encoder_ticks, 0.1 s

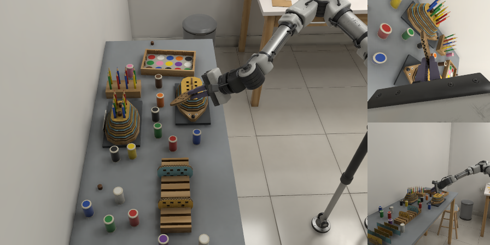R joints 69 104 -106 120 32 -61 -155, 820 -153 166, 78 -28 -56, 40 -47 79, 6. Torso joints 662. Base. Camera 889 808 1032, -3 -69 -72, -100 4 0
2838,3228,837,3418,2415,1355,280,6,662,0,0,2048

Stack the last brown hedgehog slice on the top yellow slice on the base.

2916,3228,789,3437,2250,1451,284,7,662,0,0,2048
